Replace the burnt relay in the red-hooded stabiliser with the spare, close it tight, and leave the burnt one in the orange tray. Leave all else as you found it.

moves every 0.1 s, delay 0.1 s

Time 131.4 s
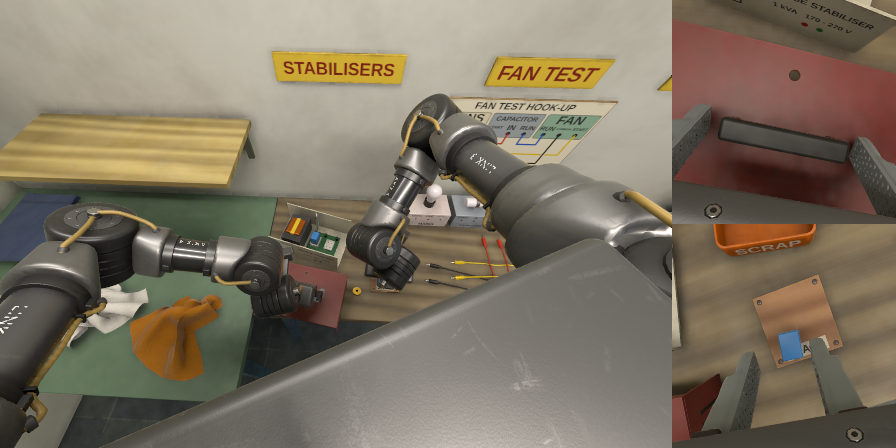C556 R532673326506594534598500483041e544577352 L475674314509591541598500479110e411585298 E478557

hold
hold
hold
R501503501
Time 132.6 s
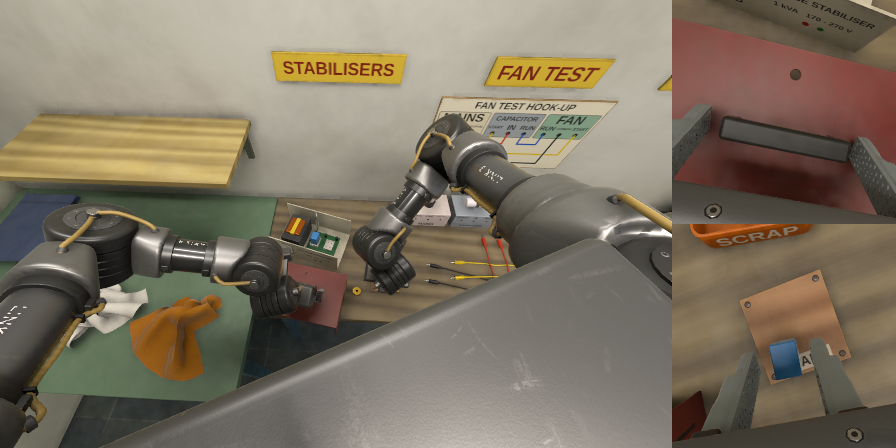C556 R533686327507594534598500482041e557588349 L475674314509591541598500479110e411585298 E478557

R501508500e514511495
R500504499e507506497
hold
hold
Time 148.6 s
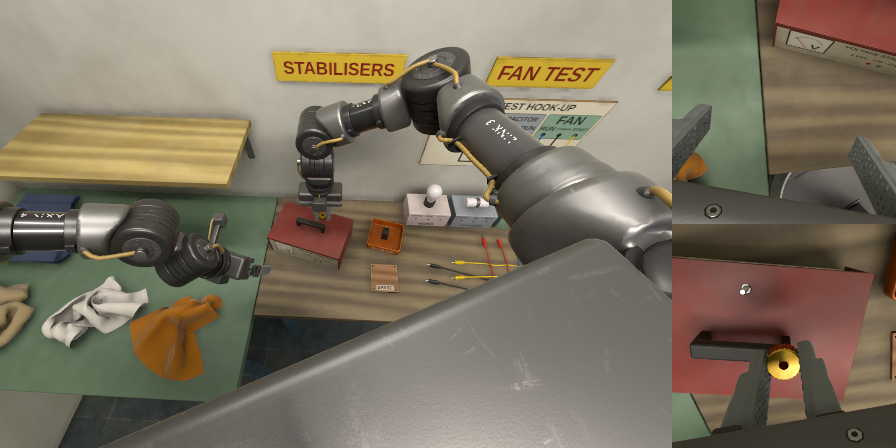C556 R487661367501600499600499499023e537560354 L442653322514590540595500468110e377559287 E478557

R487507525
R495505512
R498502504
hold
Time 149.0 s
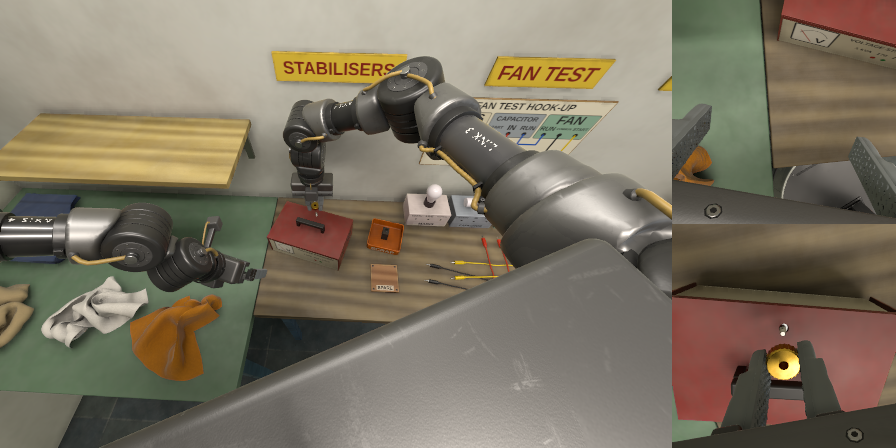C556 R483662374501600500600499499023e531562352 L441653321514591540595500468110e376559285 E478556

hold
hold
R500503500
R501506501500501500500
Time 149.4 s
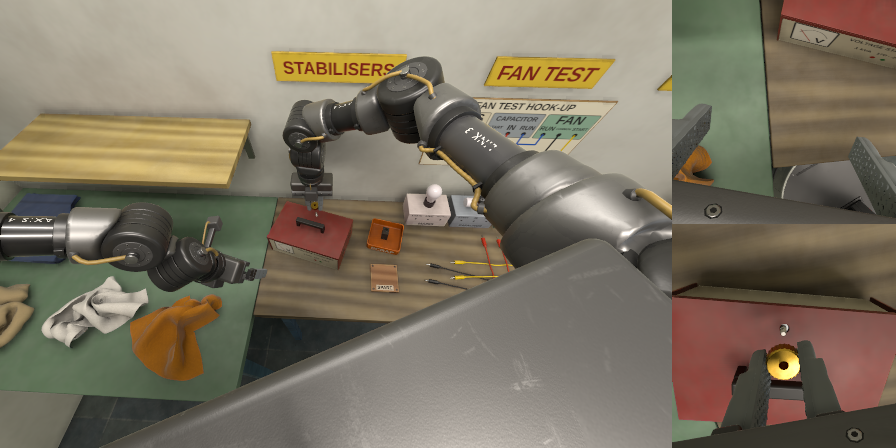C556 R483663374501600500600499499023e531562352 L441653321514591540595500468110e376559286 E478557

R501512501500502501500
R501515502500503501500
R501517501500503500500
R500515501
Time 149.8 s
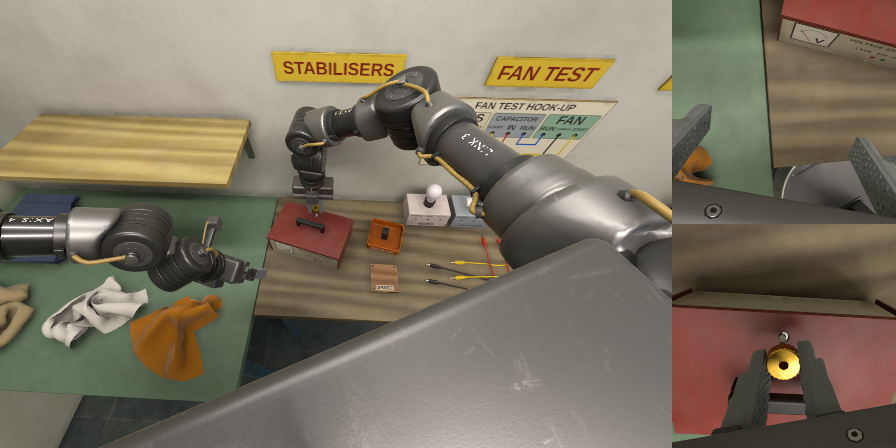C556 R483668374500600500600500495023e530567351 L441653321514591540595500468110e376559286 E478557

R500513500500501500500
R500510500
R500507500
R500504500
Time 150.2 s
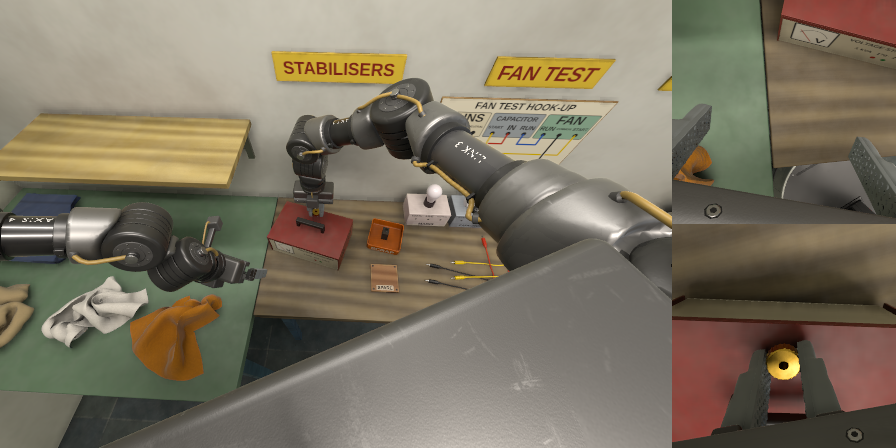C556 R483672375500600500600500494023e529570350 L441653321514591540595500468110e376559286 E478557

hold
hold
hold
R500501499500522500500
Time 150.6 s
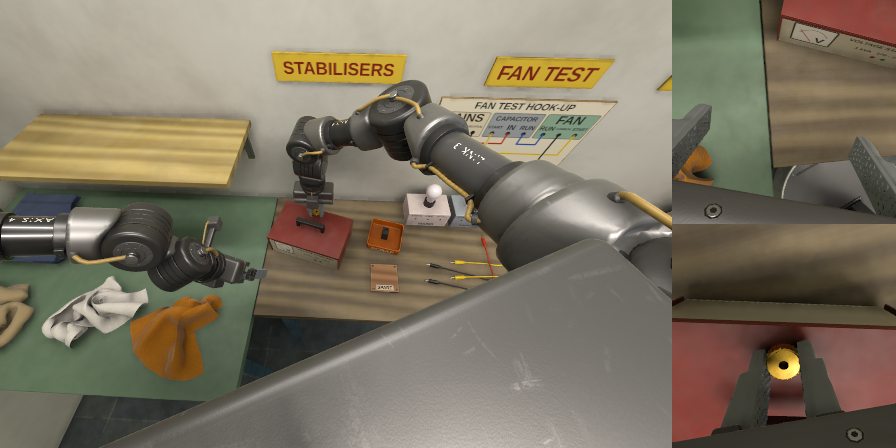C556 R483672375500600500600500494023e528570350 L441653321514591540595500468110e376559286 E478557

R500501500500544500500
R500501500500557500500
R500501500500558500500
R500501500500558500500e503511498
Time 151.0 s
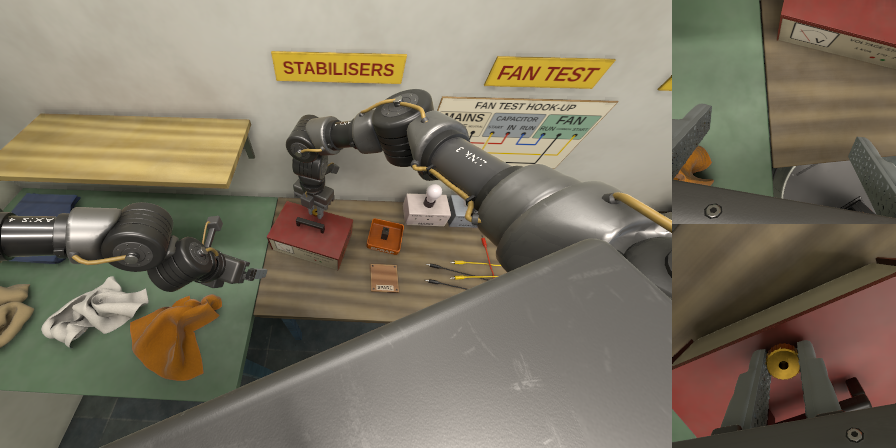C556 R483672375500600500576500435023e530574349 L441653321514591540595500468110e376559286 E478556

R500501500500558500500
R501501500500558500500
R501501500500559500500
R501501500500559500500
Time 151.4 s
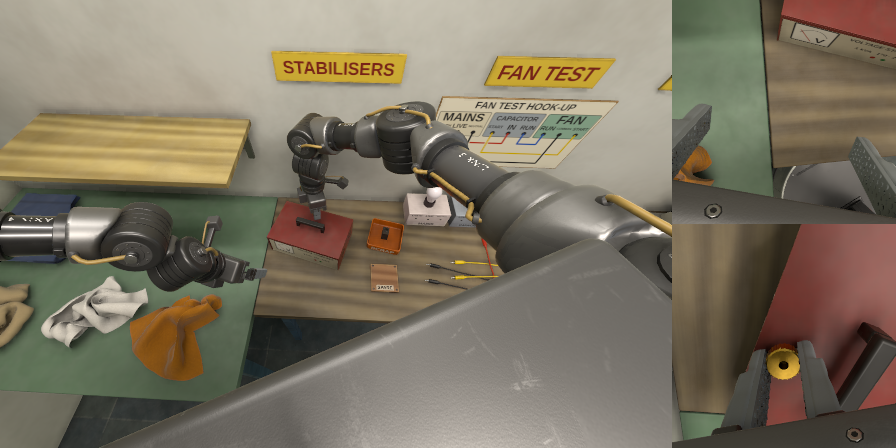C556 R483672375500600500508500400023e531578348 L441653321514591540595500468110e376559286 E478557

R501501500500559500500
R501501499500558500500
R501501499500558500500
R501501499500558500500
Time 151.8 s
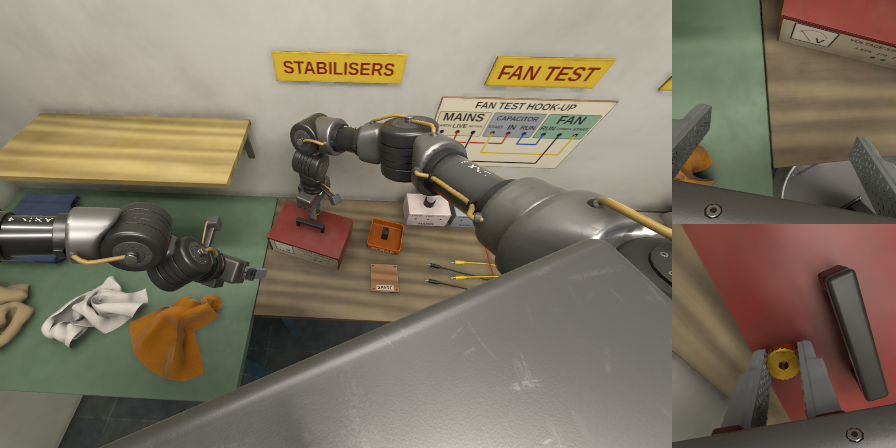C556 R483672375500600500436500423023e532583347 L441653321514591540595500468110e376559286 E478557

R500501499500559500500e499507497
R500501499500559500500
R500501499500555500500
R500501498500537500500
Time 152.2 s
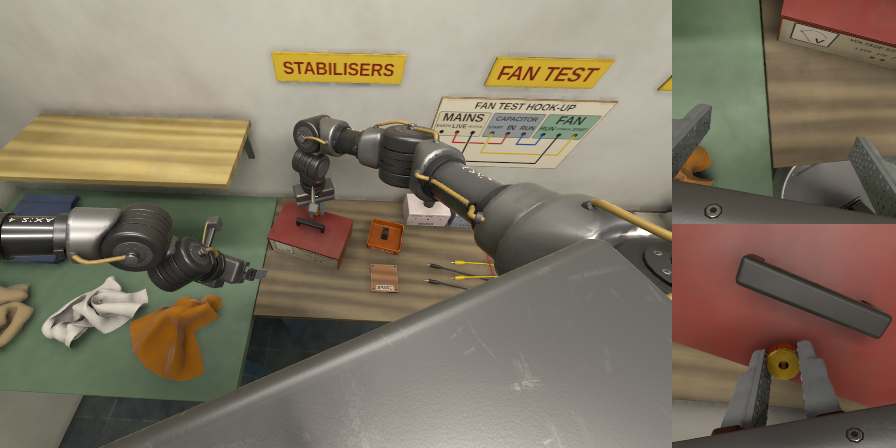C556 R483673375500600500400500490023e532586346 L441653321514591540595500468110e376559286 E478556

hold
hold
hold
R500501498499500500510
hold
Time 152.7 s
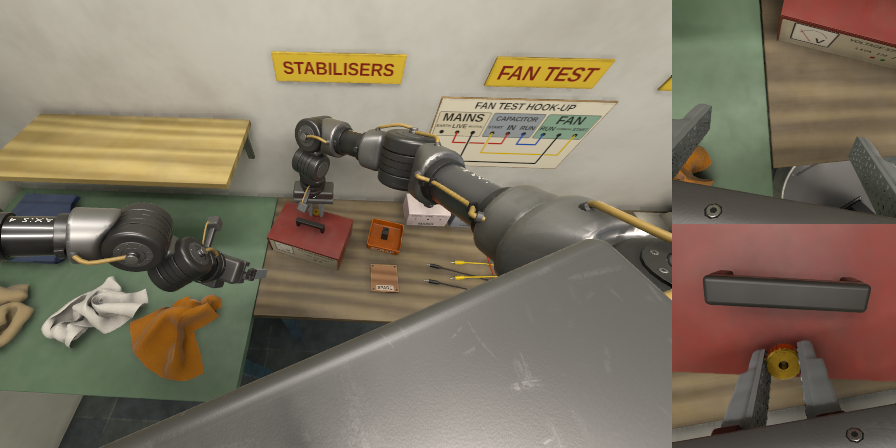C556 R483673375500600501400500504023e532587345 L441653321514591540595500468110e376559286 E478556

hold
R500501499500500500500
R500499500500496500500
R500499500500477500500
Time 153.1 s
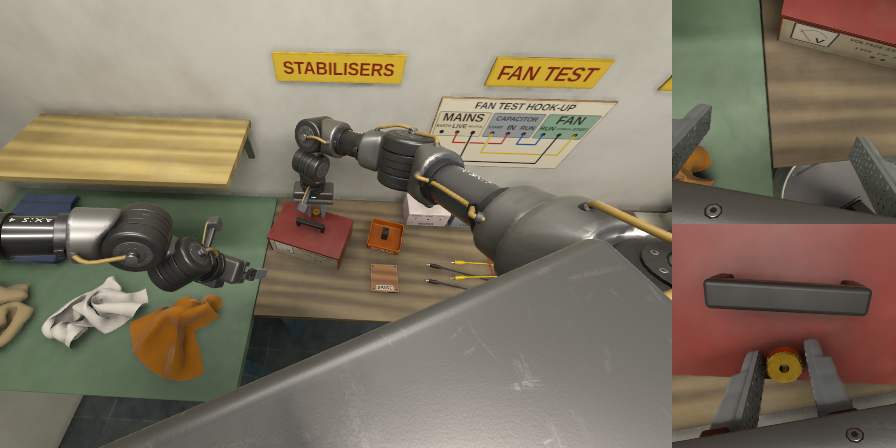C556 R483673375500600500400500504033e532587345 L441653321514591540595500468110e376559286 E478557

R500499500500455500500
R500499500500442500500
R500499500500439500500
R500499499500439500500
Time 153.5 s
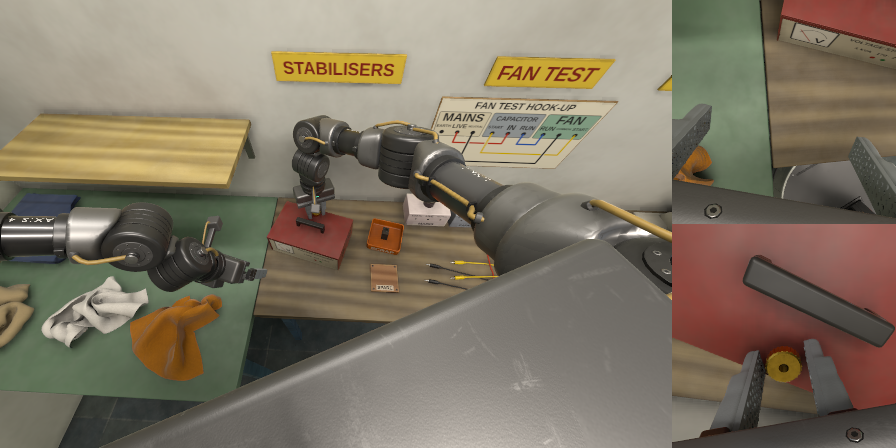C556 R483673375500600500415500447033e532584346 L441653321514591540595500468110e376559286 E478556

R500499500500439500500
R500499500500438500500e499486505
R500499500500439500500
R500499500500439500500
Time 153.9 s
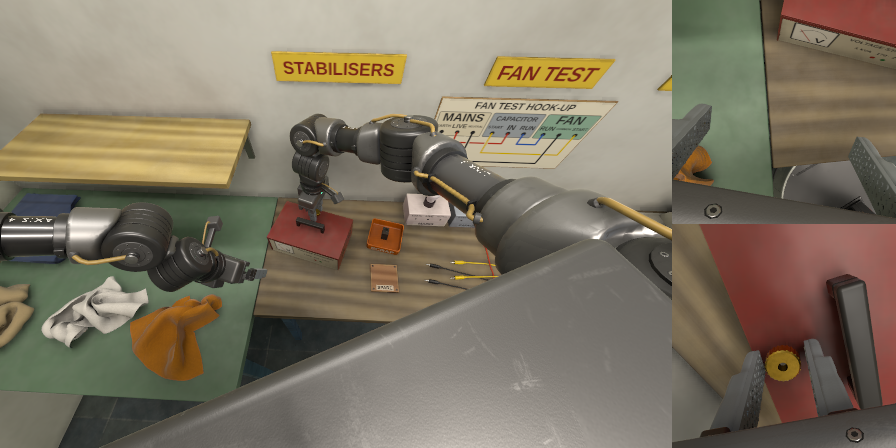C556 R483672375500600500482500402033e531579348 L441653321514591540595500468110e376559286 E478556

R500500500500439500500
R500500499500439500500
R500499500500438500500
R500500500500439500500
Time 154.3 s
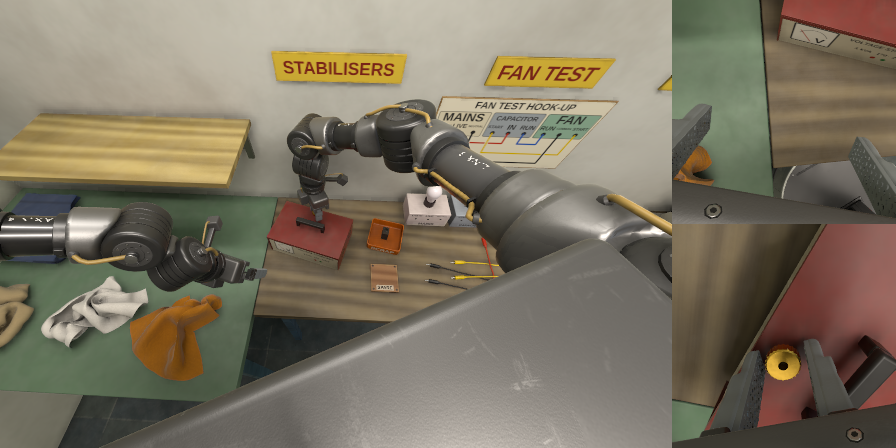C556 R483672375500600500561500420033e530575349 L441653321514591540595500468110e376559286 E478556

R500500500500439500500e495484502
R500500499500439500500
R500499500500439500500
R500500500500439500500
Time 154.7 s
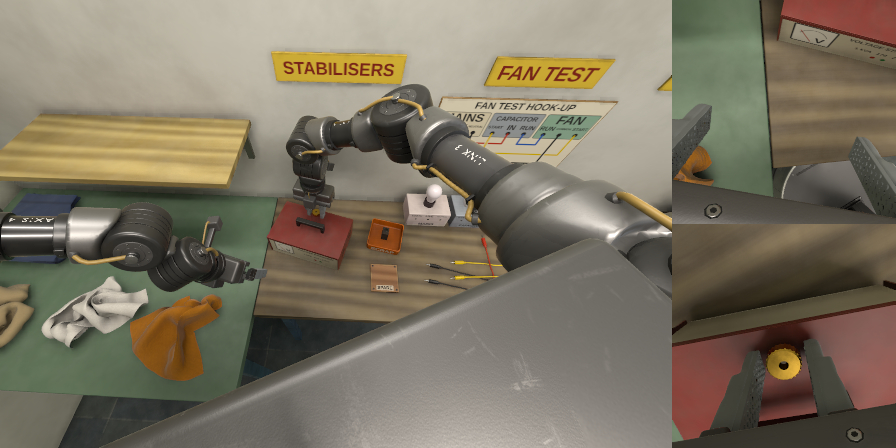C556 R483673375500600500600500491033e528569350 L441653321514591540595500468110e376559286 E478556

R500500500500439500500
R500499500500439500500e495492501
R501499500500439500500e499496501
R500500500499439500500e500500499
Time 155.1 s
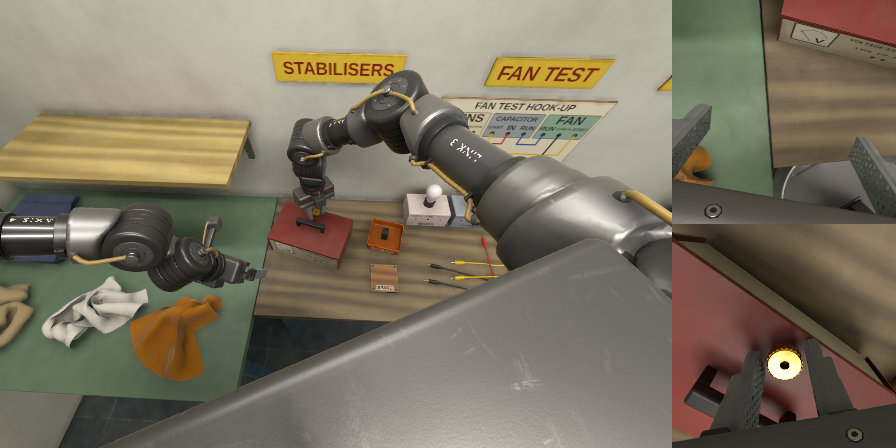C556 R483672375500600500574500568033e526566350 L441653321514591540595500468110e376559286 E478556

R500500500500439500500e500500500
R500500499500439500500e501501500
R500500500500438500500e500501500
R500500500500439500500e500501500
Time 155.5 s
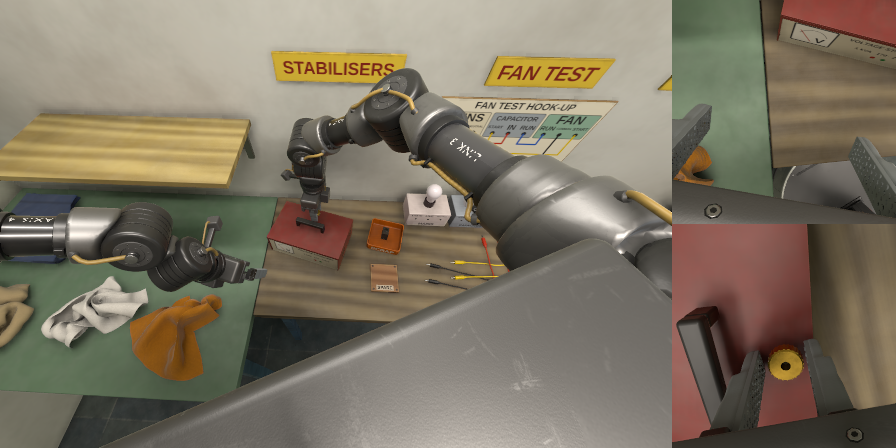C556 R483672375500600500499500600033e526566350 L441653321514591540595500468110e376559286 E478557

R500500500500439500500
R500500500500439500500
R500500500499442500500
R500499500499461500500
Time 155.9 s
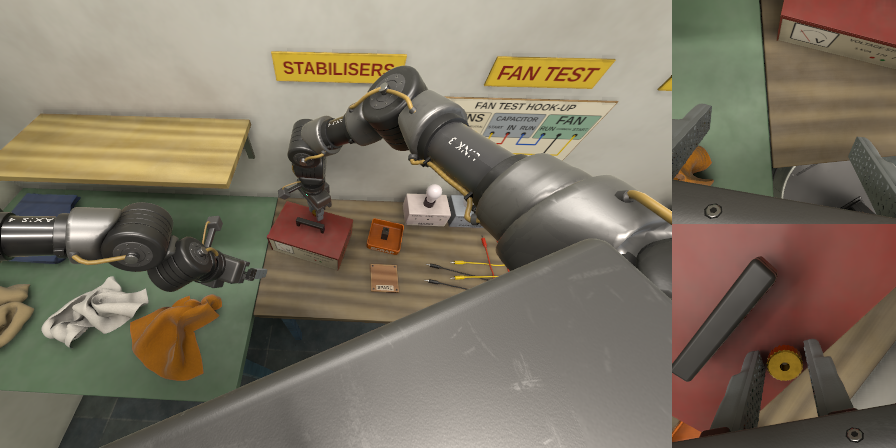C556 R483673375500600500426500567033e524563350 L441653321514591540595500468110e376559286 E478556

hold
hold
R500500500500500500467
hold
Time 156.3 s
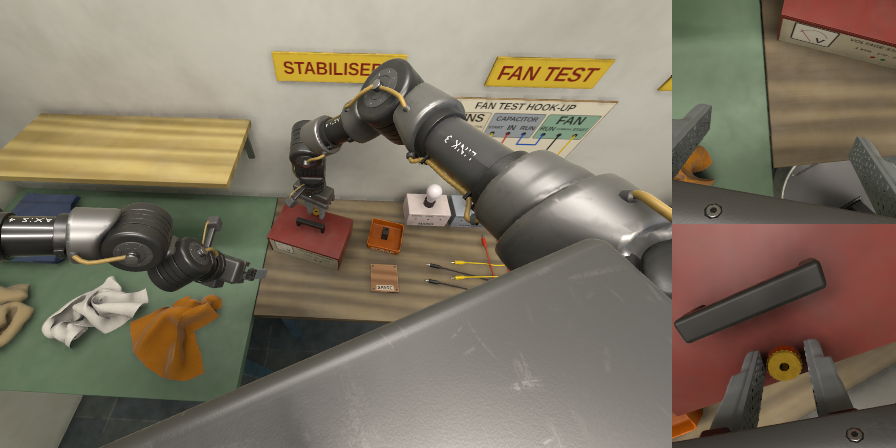C556 R483672375500600500412500547033e523562350 L441653321514591540595500468110e376559286 E478557

R500500499
hold
hold
hold
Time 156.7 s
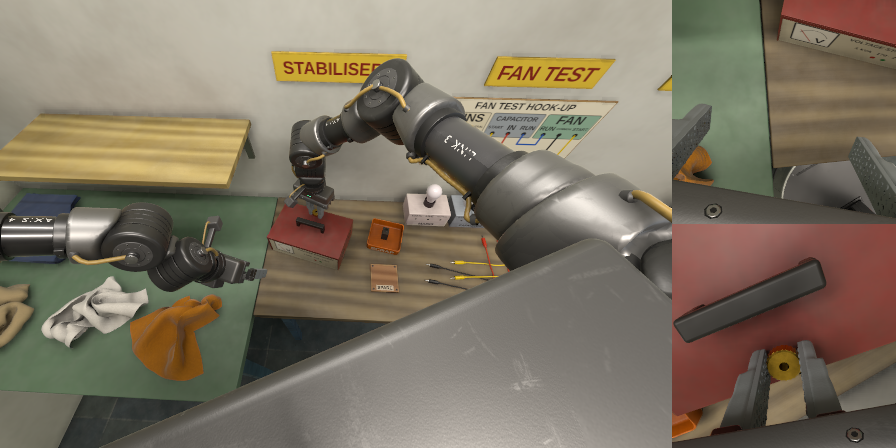C556 R483672375501600500412501547023e523562350 L441653321514591540595500468110e376559286 E478556

R500500499500504500500
R500500499500523500500
R500500499500545500500
R500501499501558500500
R500501499501562500500
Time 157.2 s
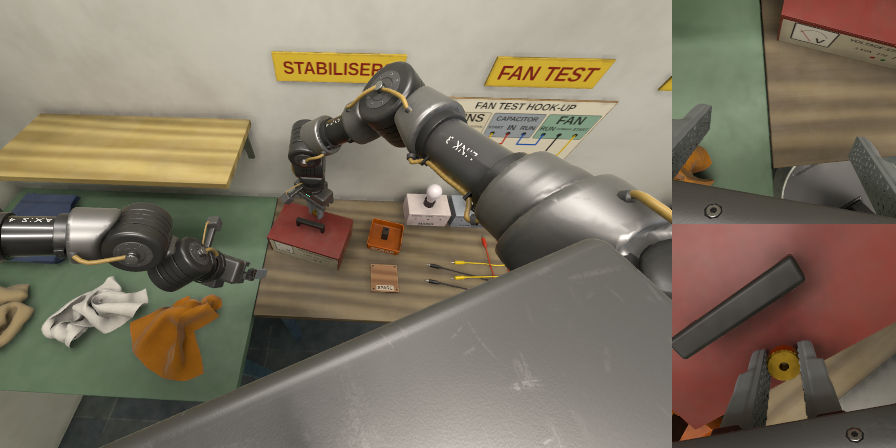C556 R483672375501600500436501577023e525565350 L441653321514591540595500468110e376559286 E478557

R500501499500562500500
R500501499500562501500
R500501499500563501500
R500501499500562500500
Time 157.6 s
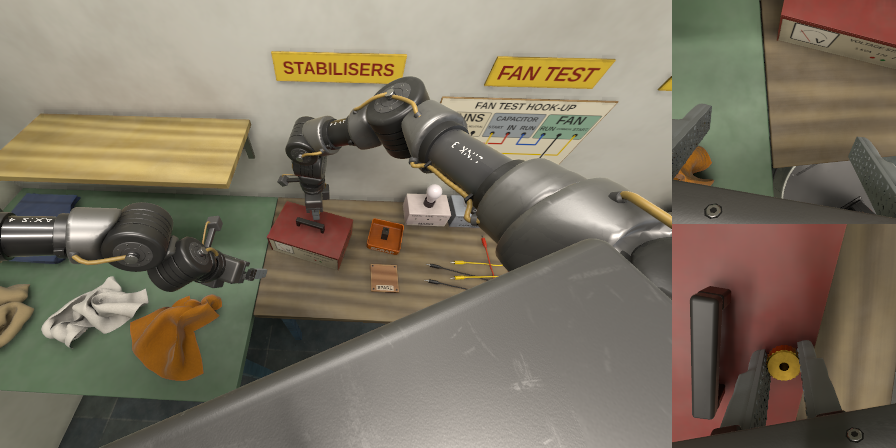C556 R483672375500600500513500599023e529571350 L441653321514591540595500468110e376559286 E478557

R500501499500562500500
R500501499500562500500
R500501499500562500500
R500501498500563500500
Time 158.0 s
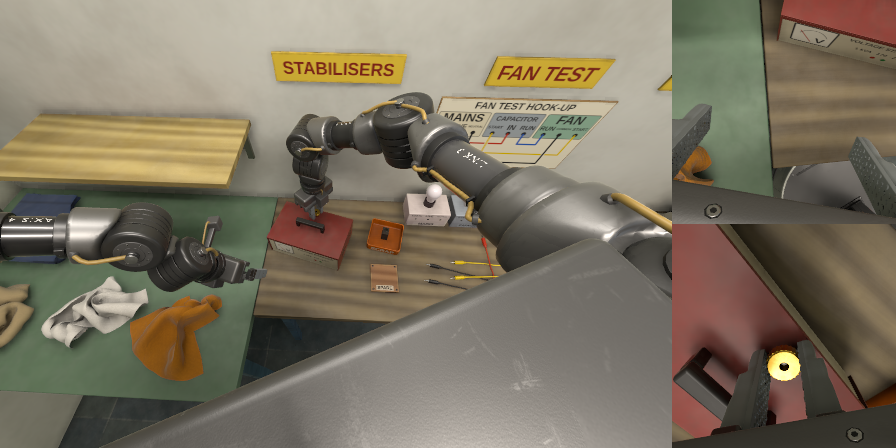C556 R483672375500600500582500557023e530576349 L441653321514591540595500468110e376559286 E478557

R500501498500563500500
R500501498500563500500
R500501499500562500500
R500501499500562500500
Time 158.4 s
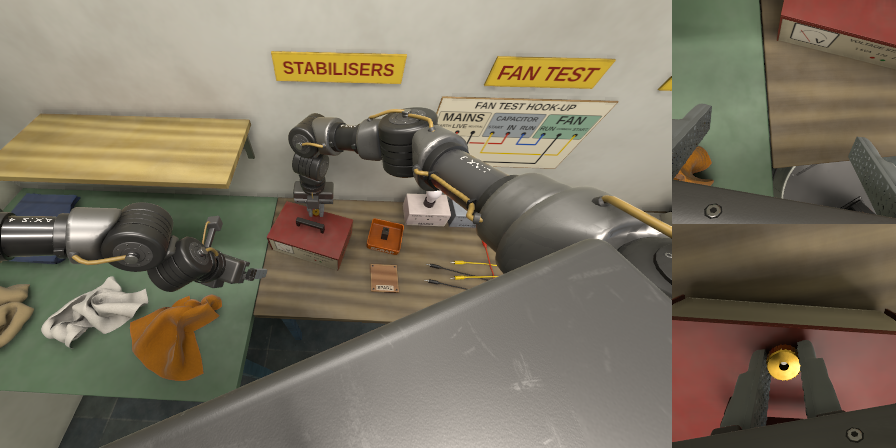C556 R483672375500600500597500477023e532581348 L441653321514591540595500468110e376559286 E478556

R500501499500562500500
R500501499499562500500
R500501499499562500500
R500501499500562500500
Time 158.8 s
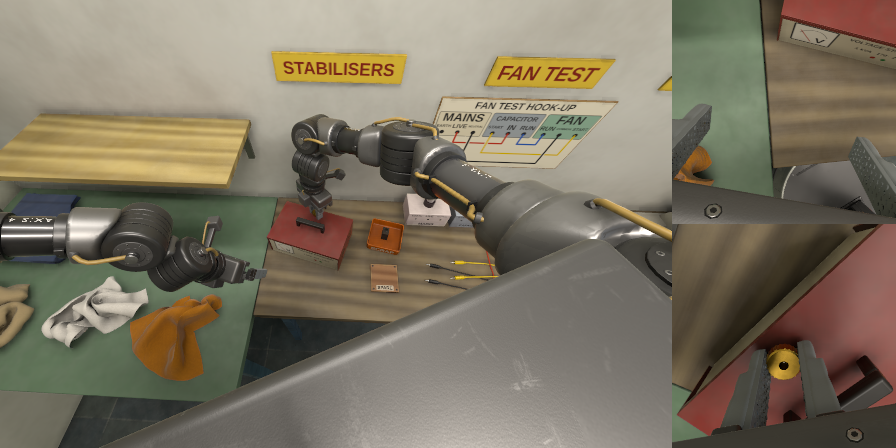C556 R483673375500600500548500412023e532585346 L441653321514591540595500468110e376559286 E478556

R500501499500562500500e501505498
R500501499500562500500
R500501499500562500500
R500501499500562500500
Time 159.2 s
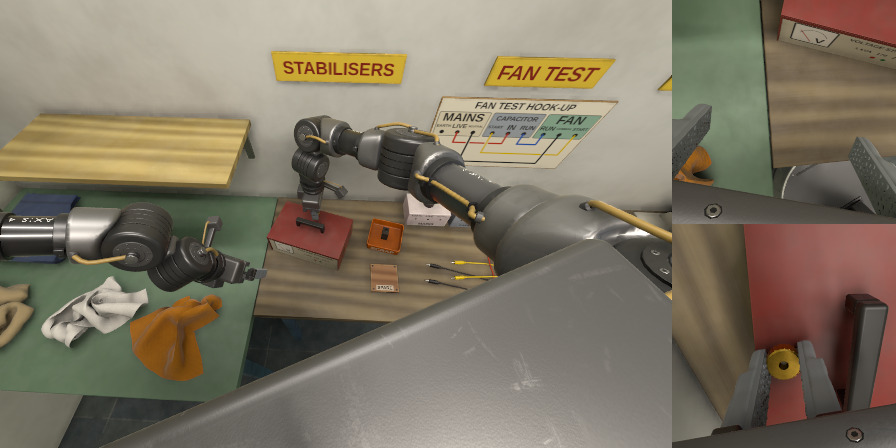C556 R483672375500600500468500405023e532587345 L441653321514591540595500468110e376559286 E478557

R500501499500562500500
R500500499500561500500
R500500499500561500500
R500500499500558500500
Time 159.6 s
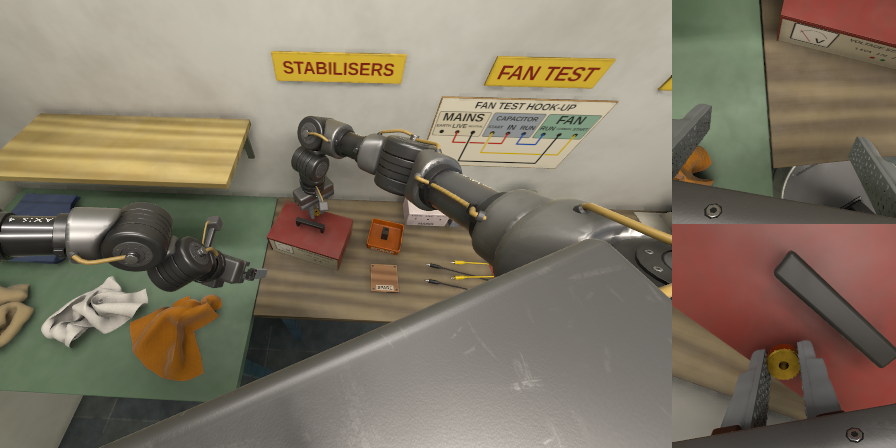C556 R483672375500600500408500460023e532591343 L441653321514591540595500468110e376559286 E478556

R500500499500539500500
R500500499500517500500
hold
hold
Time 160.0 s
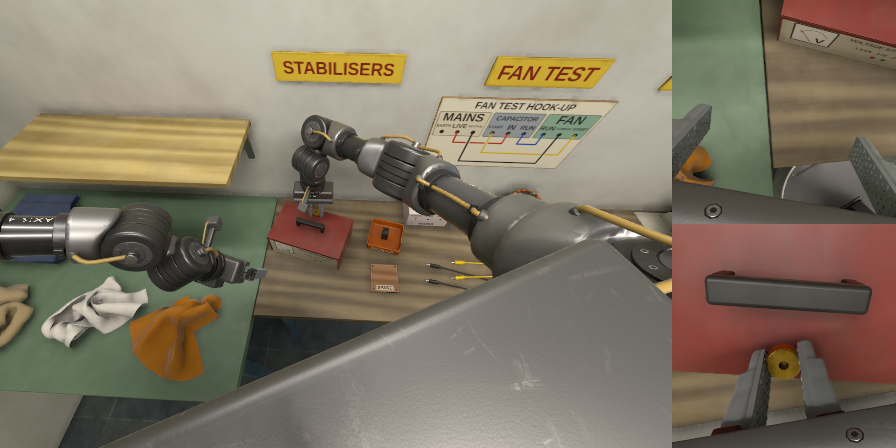C556 R483672375500600500400500504023e532592343 L441653321514591540595500468110e376559286 E478556

R500500499500500500510
hold
hold
hold
R500500499500496500500
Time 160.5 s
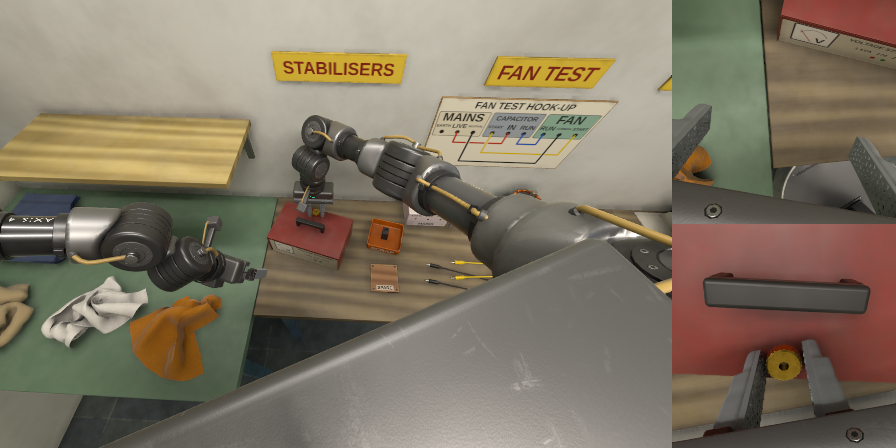C556 R483673375500600500400500505033e532592343 L441653321514591540595500468110e376559286 E478556

R500500500500476500500
R500500500500455500500
R500499501500442500500
R500499500500439500500e501486507
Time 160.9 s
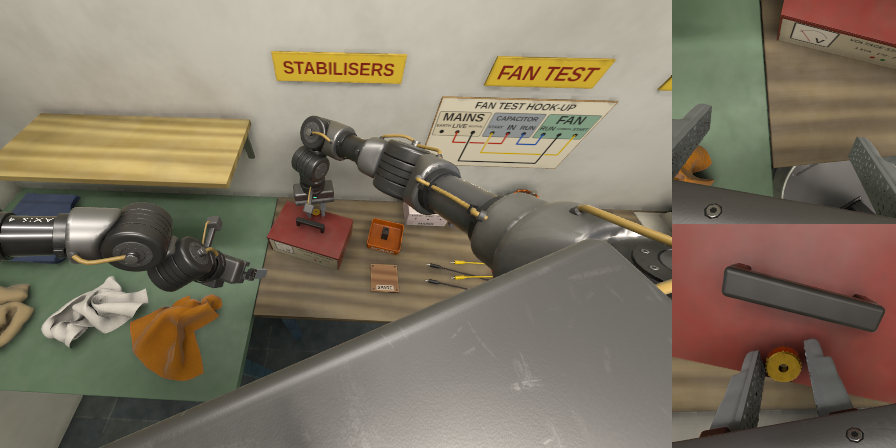C556 R483673375500600500406500466033e532591343 L441653321514591540595500468110e376559286 E478556

R500499500500439500500e502480509
R501500500500439500500
R501500500500439500500
R500500500500439500500
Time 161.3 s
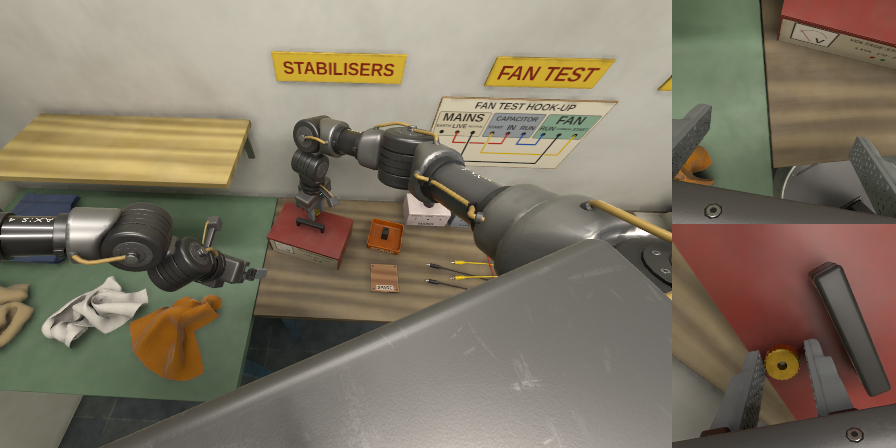C556 R483673375500600500462500407033e532585346 L441653321514591540595500468110e376559286 E478556

R500499500500439500500
R500499500500439500500e498487505
R500500499500439500500
R500500500500439500500
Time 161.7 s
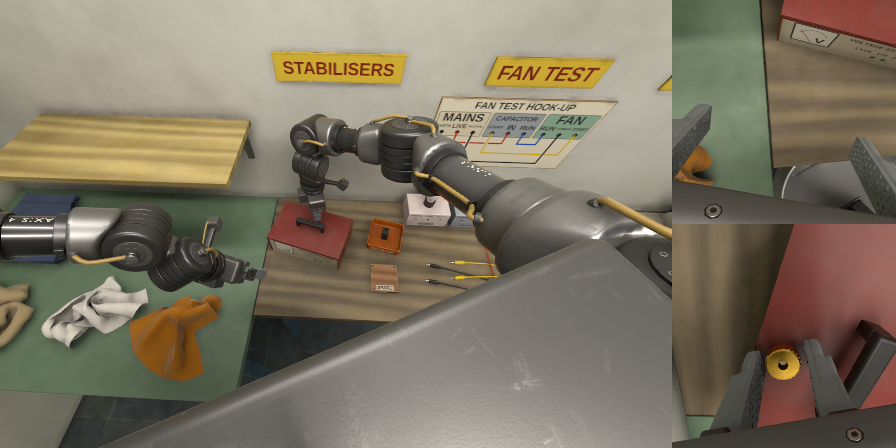C556 R483672375500600500543500410033e532580348 L441653321514591540595500468110e376559286 E478556

R500500499500439500500
R500499500500439500500
R500500500500439500500
R500500500500438500500
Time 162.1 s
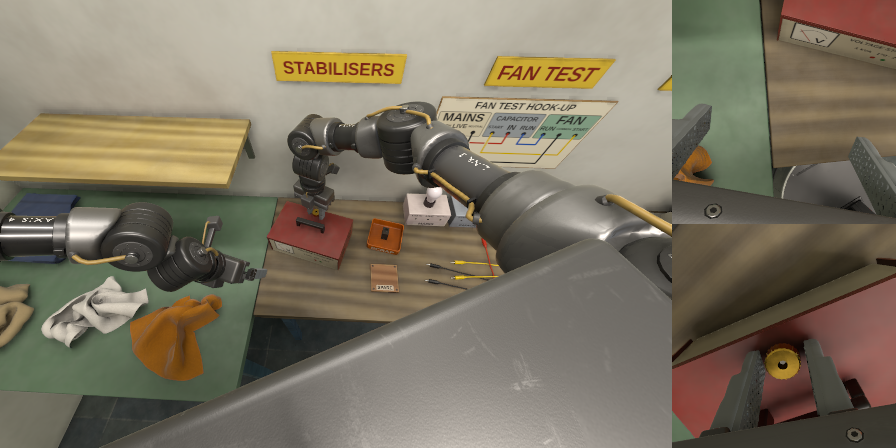C556 R483672375500600500596500470033e531576349 L441653321514591540595500468110e376559286 E478556

R500500500500438500500
R500499500500438500500
R500499500500439500500
R500500500500439500500
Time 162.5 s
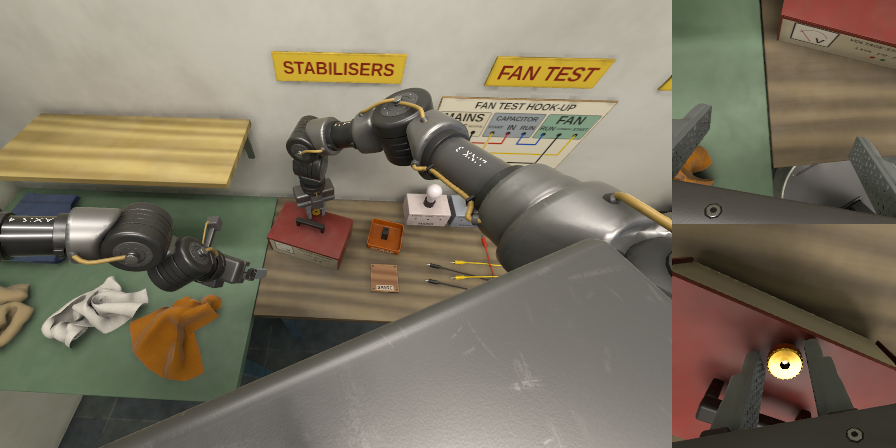C556 R483673375500600500586500551033e529571350 L441653321514591540595500468110e376559286 E478557

R500500500500439500500
R500500500500439500500
R500499500500439500500e497490500
R501499500499439500500e499497500
